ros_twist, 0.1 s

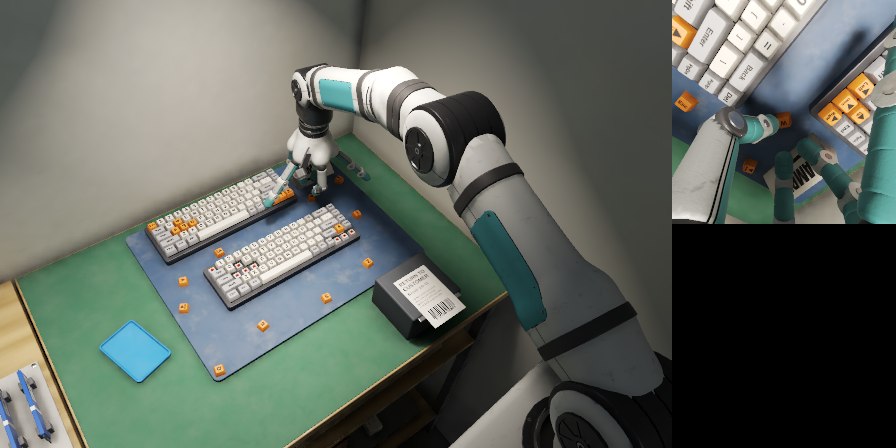R 760 -145 60, 0 0 -100, 96 -27 0, 26, tips 0 -21 147, 113 -37 129, 12 17 147, -12 17 147, -113 -37 129. Base. Camera 107 382 895, 48 -45 -75, -63 -77 5

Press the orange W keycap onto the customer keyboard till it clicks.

twist: {linear: {x: 0.011, y: 0.006, z: -0.113}, angular: {x: 0.00, y: 0.00, z: 0.00}}
gripper: {position: 0.026}
thumb: {thumb_x: 0.000, thumb_y: 0.000, thumb_z: 0.000}
index: {index_x: 0.000, index_y: 0.000, index_z: 0.000}
middle: {middle_x: 0.000, middle_y: 0.000, middle_z: 0.000}
ring: {ring_x: 0.000, ring_y: 0.000, ring_z: 0.000}
little: {little_x: 0.000, little_y: 0.000, little_z: 0.000}
cmd_vel: {linear: {x: 0.000, y: 0.000}, angular: {z: 0.00}}
